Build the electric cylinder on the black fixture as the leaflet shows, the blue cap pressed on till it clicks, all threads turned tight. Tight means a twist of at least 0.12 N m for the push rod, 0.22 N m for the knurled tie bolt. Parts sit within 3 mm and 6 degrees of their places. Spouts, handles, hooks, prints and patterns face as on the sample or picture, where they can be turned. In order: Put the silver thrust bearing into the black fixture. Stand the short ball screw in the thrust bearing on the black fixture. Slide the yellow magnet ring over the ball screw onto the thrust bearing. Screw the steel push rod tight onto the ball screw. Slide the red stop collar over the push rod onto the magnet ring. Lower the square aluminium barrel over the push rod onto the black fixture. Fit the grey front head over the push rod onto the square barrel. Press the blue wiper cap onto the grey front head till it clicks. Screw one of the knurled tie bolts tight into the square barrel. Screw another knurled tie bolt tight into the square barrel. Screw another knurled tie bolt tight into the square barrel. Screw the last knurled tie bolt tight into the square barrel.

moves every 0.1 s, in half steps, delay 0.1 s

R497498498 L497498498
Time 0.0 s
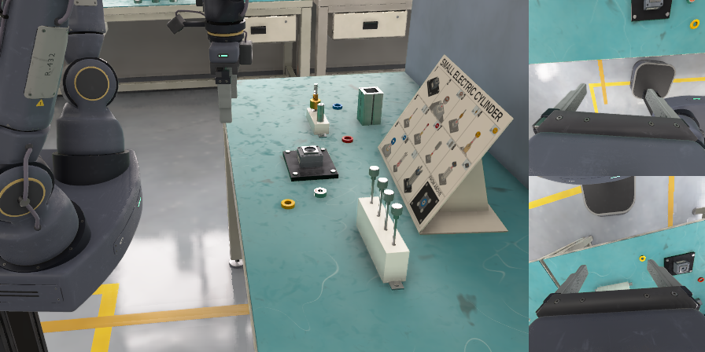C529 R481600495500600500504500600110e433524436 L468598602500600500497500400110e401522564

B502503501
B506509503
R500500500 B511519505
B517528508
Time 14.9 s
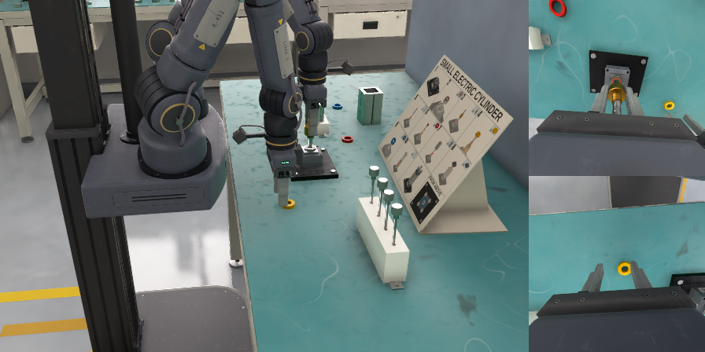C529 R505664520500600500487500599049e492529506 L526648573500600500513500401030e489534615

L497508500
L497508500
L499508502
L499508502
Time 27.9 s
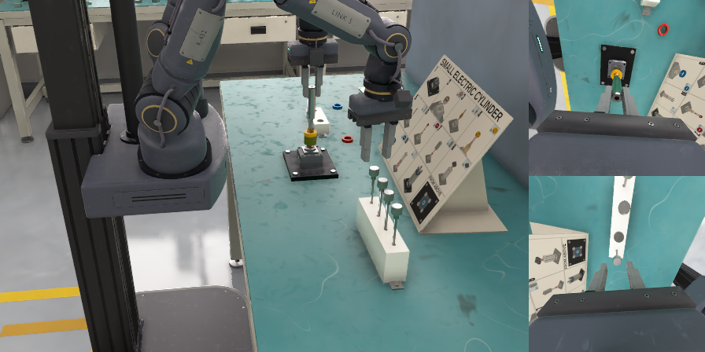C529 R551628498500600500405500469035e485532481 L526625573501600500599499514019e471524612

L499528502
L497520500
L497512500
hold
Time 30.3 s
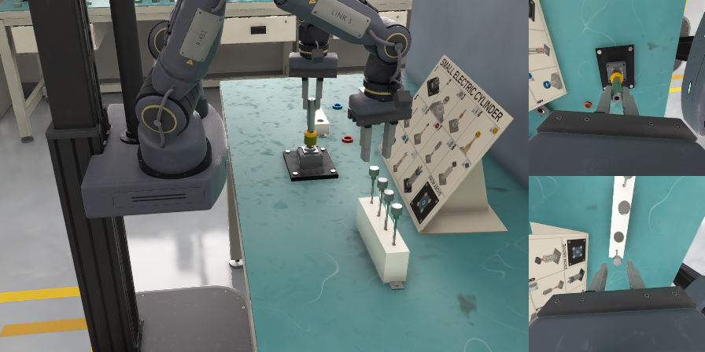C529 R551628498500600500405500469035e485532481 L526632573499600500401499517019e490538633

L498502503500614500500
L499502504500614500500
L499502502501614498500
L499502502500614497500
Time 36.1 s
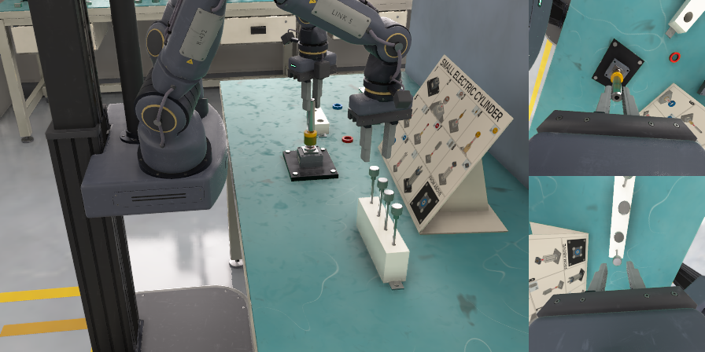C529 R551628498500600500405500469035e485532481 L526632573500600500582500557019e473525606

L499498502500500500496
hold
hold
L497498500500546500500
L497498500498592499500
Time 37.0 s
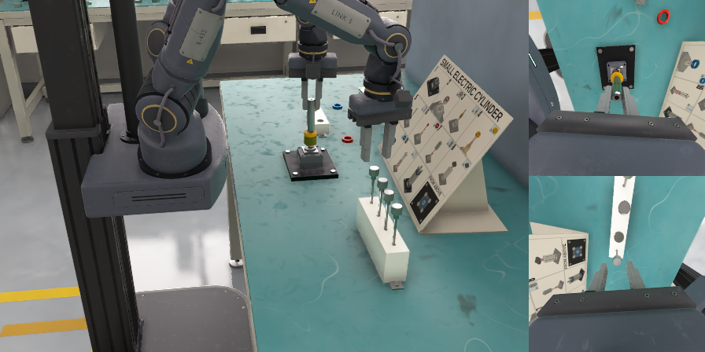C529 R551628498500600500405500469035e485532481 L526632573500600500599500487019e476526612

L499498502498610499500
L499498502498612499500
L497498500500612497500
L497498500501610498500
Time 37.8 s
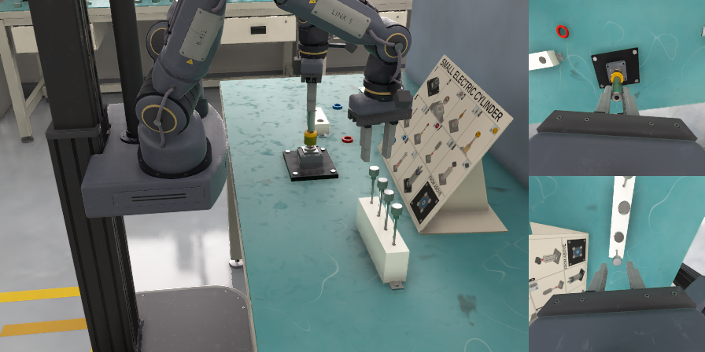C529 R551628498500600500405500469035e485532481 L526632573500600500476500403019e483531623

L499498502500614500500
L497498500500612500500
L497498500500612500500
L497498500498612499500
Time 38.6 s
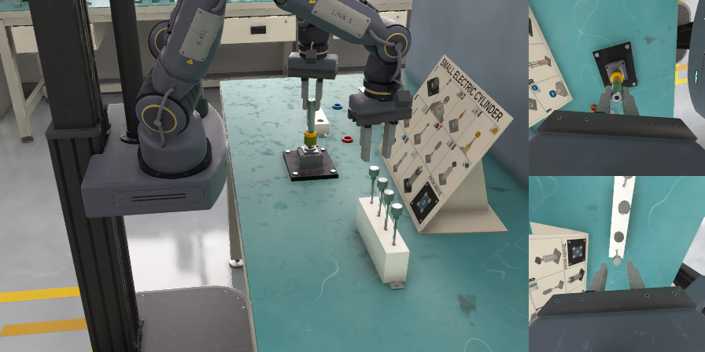C529 R551628498500600500405500469035e485532481 L526632573500600500405500532019e490539634

L498498503500612500500
L499498502500610500500
L497498500501610498500
L497498500501612498500
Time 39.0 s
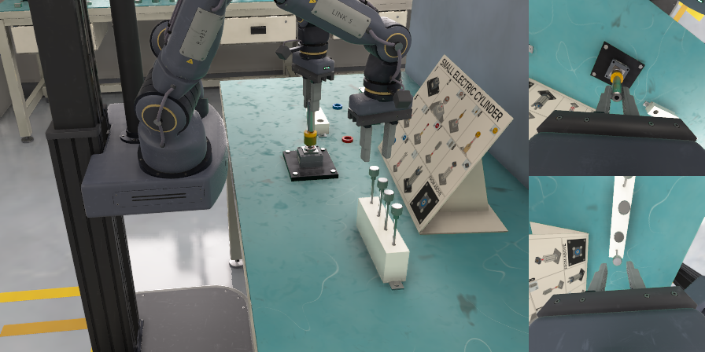C529 R551628498500600500405500469035e485531481 L526632573500600500459500591019e494544639

L499498502500614500500e521536522
L499498502500606500510
L498498503500568500500
L498498503500520500500
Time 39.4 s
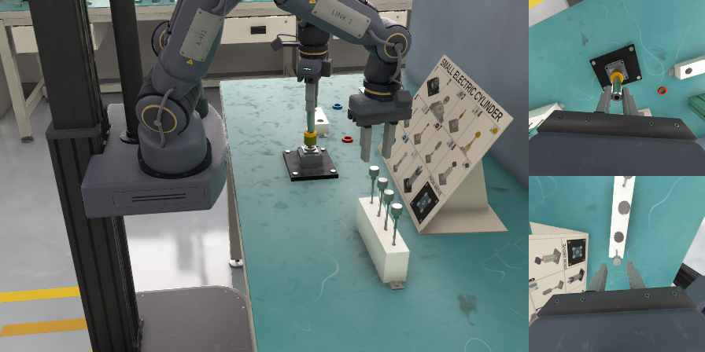C529 R551629498500600500405500469035e485532481 L526632573500600500539500592019e498551643

L497498500500458500500
L497498500500412500500
L497498500501392498500
L497500500500390500500e486474482
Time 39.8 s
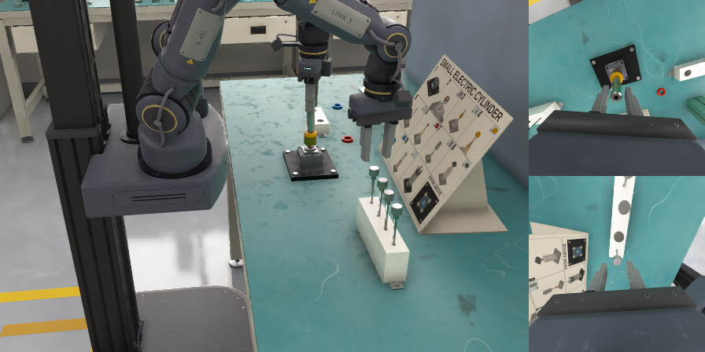C529 R551628499500600500405500469035e485532481 L526632573500600499518501598029e497549642

L497500500500388500500
L499498502500388500500
L497498500500388500500
L497498500500388500500
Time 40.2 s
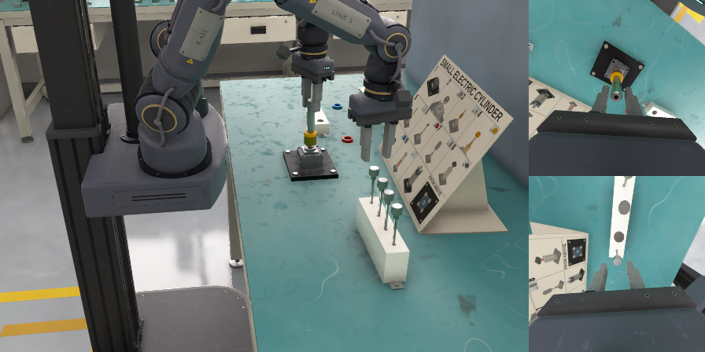C529 R551628499500600500405500469035e485532481 L526632573500600500440500580029e493542638

L497498500500388500500
L499498502500390500500e487484481
L499500502500388500500
L499500502500386500500
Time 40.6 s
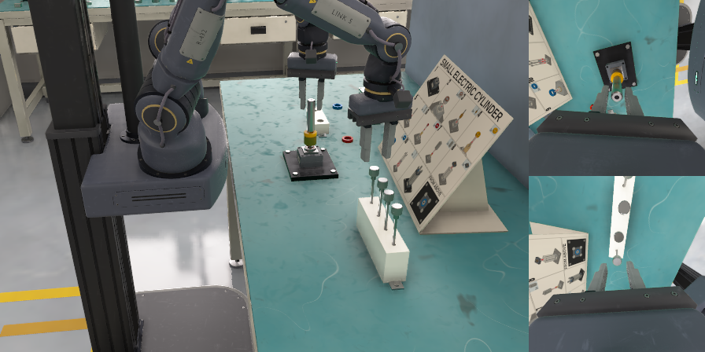C529 R551628498500600500405500469035e485532481 L526632573500600500401500510029e489537633

L497498500500386500500
L497498500500390500500
L498498499500390500500
L497498500499386502500
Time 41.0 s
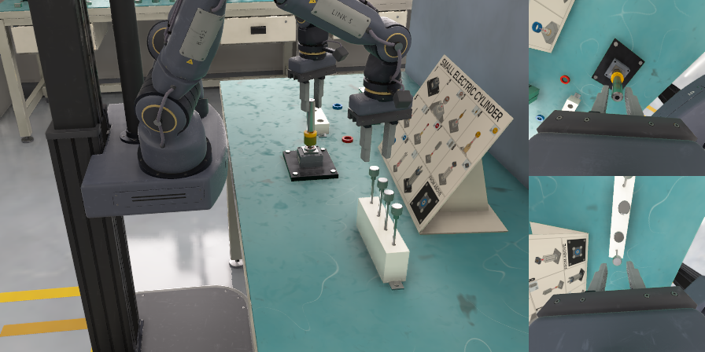C529 R551628498500600500405500469035e485532481 L526632573500600500426500433029e486533628

L497498500500386500500
L499498502500386500500
L499498502500388500500e488490479
L499500502500388500500
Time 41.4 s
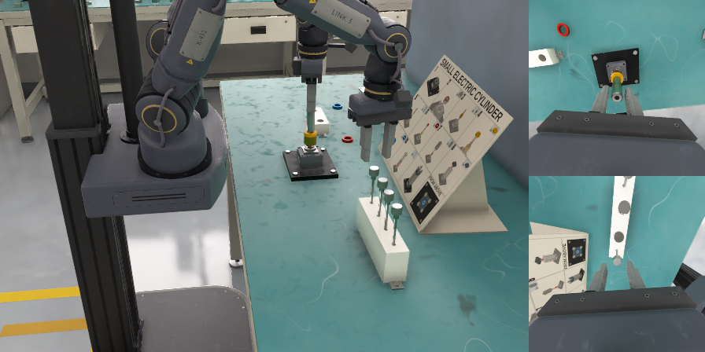C529 R551628498500600500405500469035e485532481 L526632573500600500500500400029e482530622

L497500500500388500500
L497498500500388500500
L497498500500390500500
L499500502500390500500
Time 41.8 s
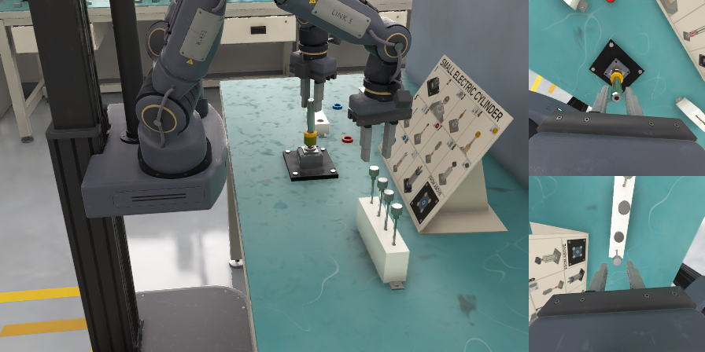C529 R551628498500600500405500469035e485532481 L526632573500600500567500426029e479528616

L499500502500388500500
L497498500500386500500
L497498500500388500500e486494475
L496500502500394500487
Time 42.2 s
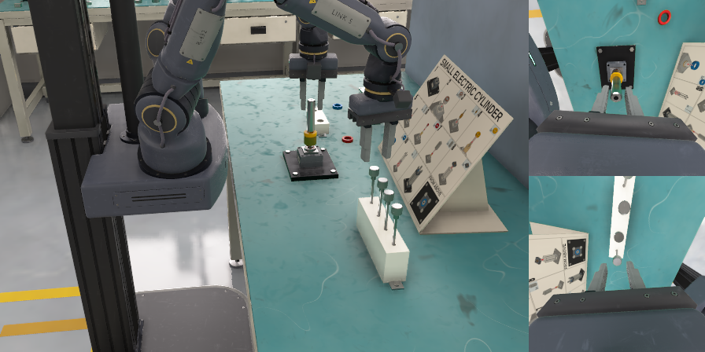C529 R551628498500600500405500469035e485532481 L526632573500600500600500509029e475526610

L498500503500432500500
L497498500501472498500
hold
hold
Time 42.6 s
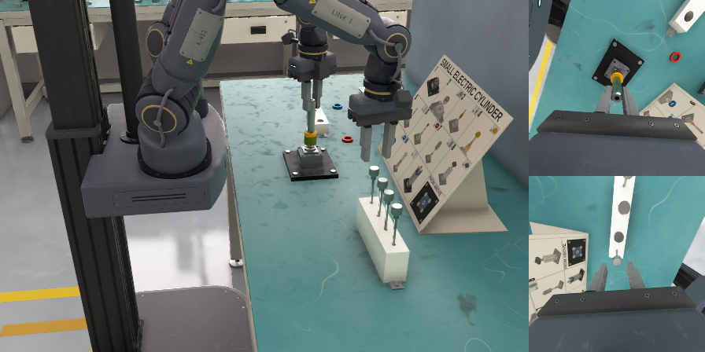C529 R551628498500600500405500469035e485532481 L526632573500600500582500558019e473525606

L499498502
L499498502500500500496
hold
hold
L499498502500548500500
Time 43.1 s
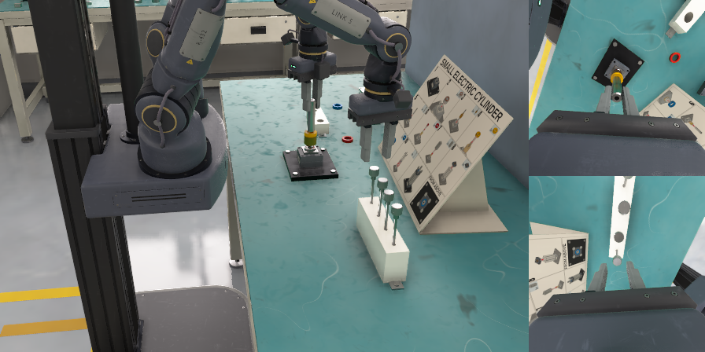C529 R551628498500600500405500469035e485532481 L526632573500600500582500558019e473525606

L499498502500594500500
L499498502498612499500
L498498503498612499500
L499498502500610500500
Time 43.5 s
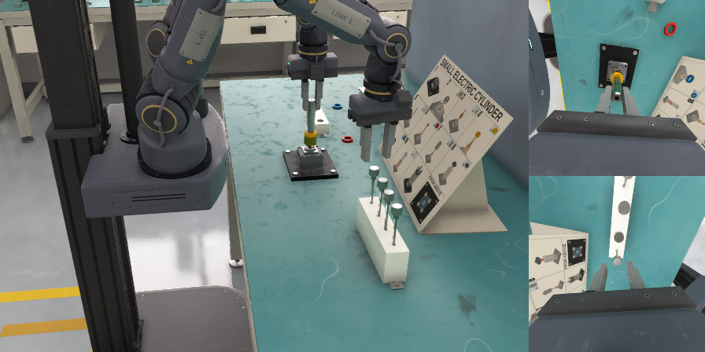C529 R551628498500600500405500469035e485532481 L526632573500600500600500506019e475526610

L497498500500612500500
L497498500500612500500e521512532
L497498500500610500500
L499498502500612500500
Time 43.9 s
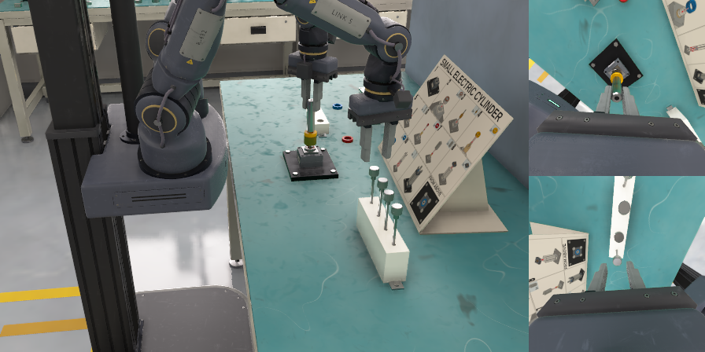C529 R551628498500600500405500469035e485532481 L526632573500600500572500431019e479528617

L499498502500612500500
L498498503498610499500
L498498503498612499500
L499498502501612498500
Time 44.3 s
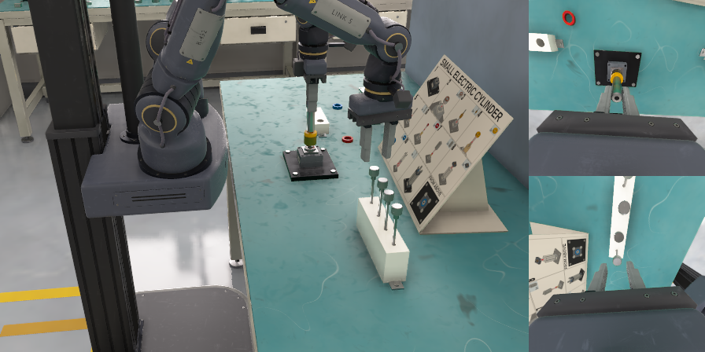C529 R551628498500600500405500469035e485532481 L526632573500600500498500400019e482530623

L497498500501610498500
L499498502500612500500
L499498502500612500500e522522528
L499498502501612498500
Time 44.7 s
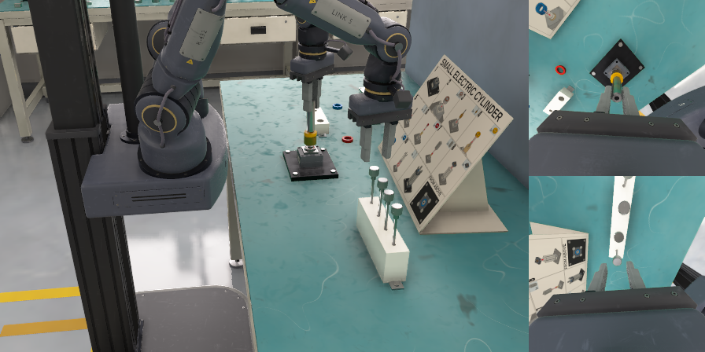C529 R551628498500600500405500469035e485532481 L526632573500600500424499434019e486533628

L497498500500610497500
L499498502498612499500
L499498502500612500500
L499498502501614498500
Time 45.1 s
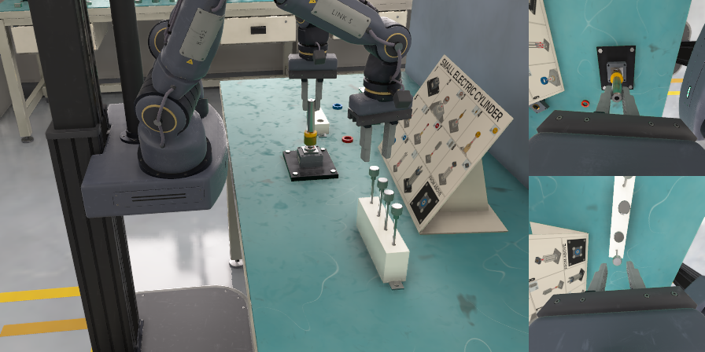C529 R551628498500600500405500469035e485532481 L526632573500600500401500511019e490538633

L497498500500612497500
L499498502498612499500e521530525
L499498502500610500500
L499498502500610500500
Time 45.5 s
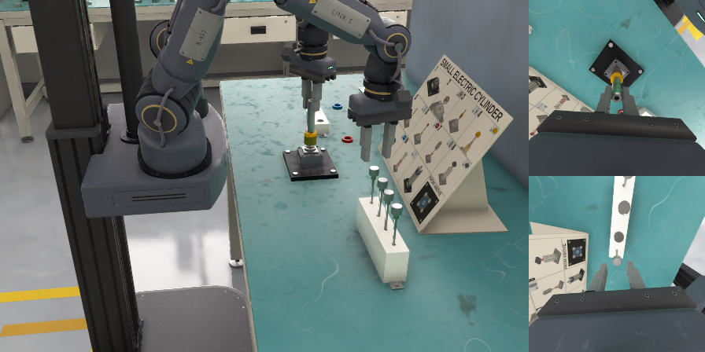C529 R551628498500600500405500469035e485532481 L526632573500600500442500582019e494543638

L497498500500614497500
L497498500500612497500
L499498502500606500510e519532518
L499498502500566500500
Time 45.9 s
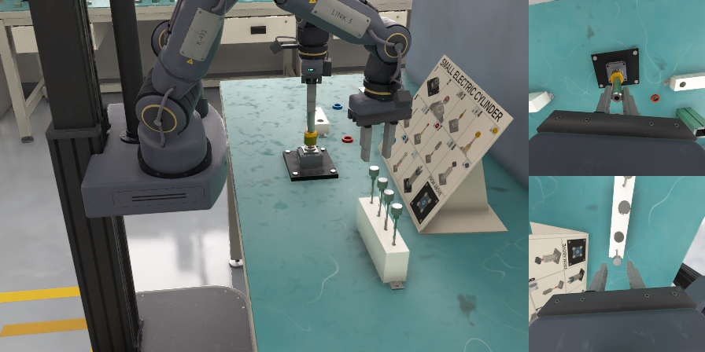C529 R551628498500600500405500469035e485532481 L526633573500600500521500598019e497549642

L499498502500520500500
L497498500500460500500
L497500500500414500500
L497498500500392500500e484472484
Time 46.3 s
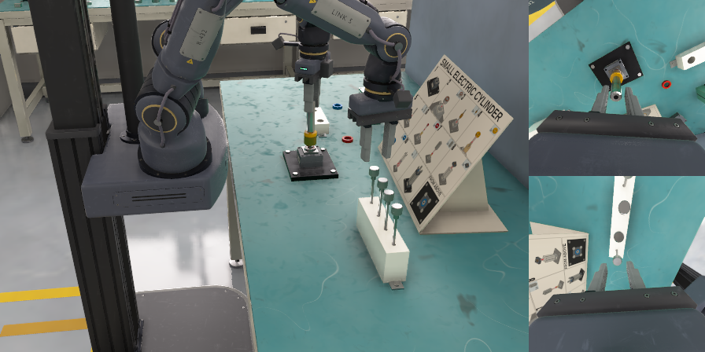C529 R551628499500600500405500469035e485532481 L526632573500600500544500590029e498551643

L497498500500386500500
L497498500500386500500
L497500500500386500500
L497500500500388500500
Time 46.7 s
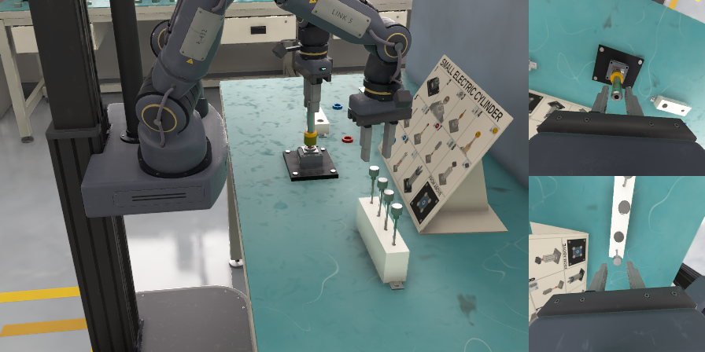C529 R551628498500600500405500469035e485531481 L526632573500600499458500591029e495544639

L497498500500390500500e485480480
L499498502500390500500
L499498502500386500500
L497498500500388500500
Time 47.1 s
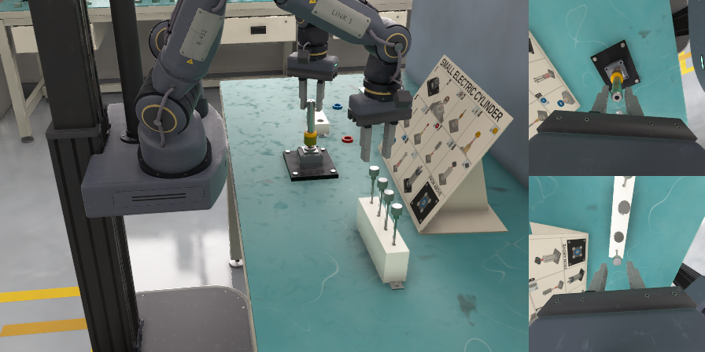C529 R551628498500600500405500469035e485532481 L526632573500600499404500530029e491539634

L497498500500386500500
L499500502500388500500
L499500502500390500500
L497498500500390500500e489488480
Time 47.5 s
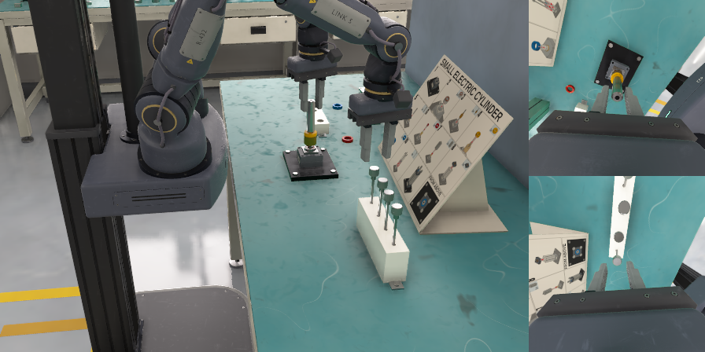C529 R551628498500600500405500469035e485532481 L526633573500600500414500449029e487534629

L497498500499388502500
L496500502499390502500
L497498500500388500500
L497498500500390500500
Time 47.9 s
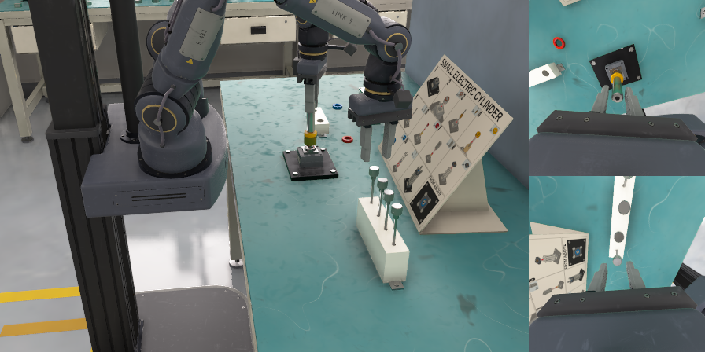C529 R551628498500600500405500469035e485532481 L526633573500600500480499402029e484531624

L499498502500388500500
L499498502500388500500
L499498502500388500500
L497500500500390500500
